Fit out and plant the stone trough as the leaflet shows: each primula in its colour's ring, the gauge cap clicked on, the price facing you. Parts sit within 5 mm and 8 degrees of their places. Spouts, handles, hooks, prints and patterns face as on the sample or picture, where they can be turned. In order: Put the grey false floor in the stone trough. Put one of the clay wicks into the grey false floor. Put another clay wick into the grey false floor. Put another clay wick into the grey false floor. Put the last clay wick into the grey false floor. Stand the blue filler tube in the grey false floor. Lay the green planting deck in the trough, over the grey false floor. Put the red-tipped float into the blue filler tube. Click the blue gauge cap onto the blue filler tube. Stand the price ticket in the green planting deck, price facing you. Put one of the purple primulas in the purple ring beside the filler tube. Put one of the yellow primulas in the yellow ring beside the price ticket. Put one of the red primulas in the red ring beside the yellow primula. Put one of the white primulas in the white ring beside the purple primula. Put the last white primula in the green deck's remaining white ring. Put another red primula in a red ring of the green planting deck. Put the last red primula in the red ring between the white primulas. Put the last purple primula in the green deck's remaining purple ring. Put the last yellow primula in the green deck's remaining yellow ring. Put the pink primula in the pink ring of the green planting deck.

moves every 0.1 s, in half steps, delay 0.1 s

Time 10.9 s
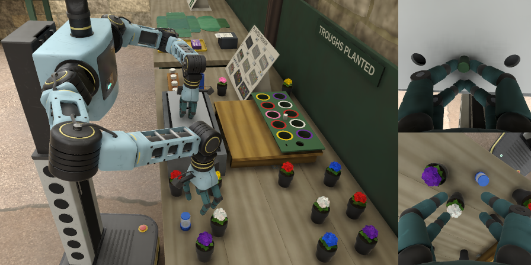C535 R506674415500600500440499580048t519467631i519532631m481532631r481468631e443598376 L492678533485599503513505401012t519513630i519485631m481495630r481505630e468628601

L498518499
L498524499
L498528499501502498500
L497534501
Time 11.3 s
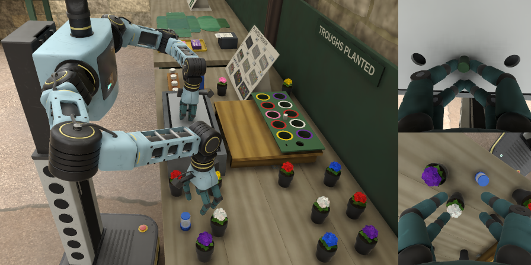C535 R506674415500600500440499580048t519467631i519532631m481532631r481468631e443598376 L492681533485599503512505401012t519513630i519485631m481495630r481505630e468629601

L497538501
L497540501
L499538502
L497532501
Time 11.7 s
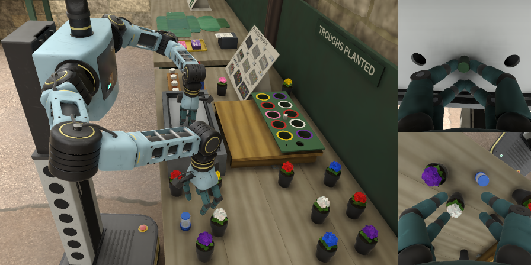C535 R506674415500600500440499580048t519467631i519532631m481532631r481468631e443598376 L492688533486599503512505401012t519513630i519485631m481495630r481505630e467631601

L497522501
hold
hold
hold
